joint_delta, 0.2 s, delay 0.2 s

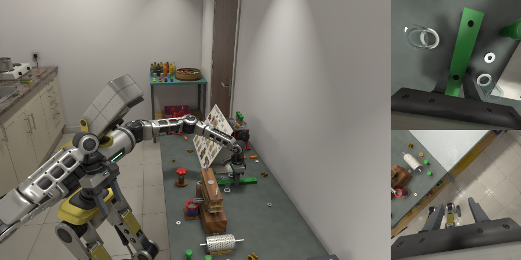R joints 135 72 -84 128 -62 109 -118, 295 -270 333, 29 0 -96, 0 -100 0, 57. L joints 87 53 -103 61 -84 76 39, 524 433 17, 0 0 -100, -52 85 0, 32. Torso joints 356. Base. Camera 775 -803 911, -33 84 -43, 93 37 2

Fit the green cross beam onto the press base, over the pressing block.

R500501500500500500500500 L564517517528495577435494
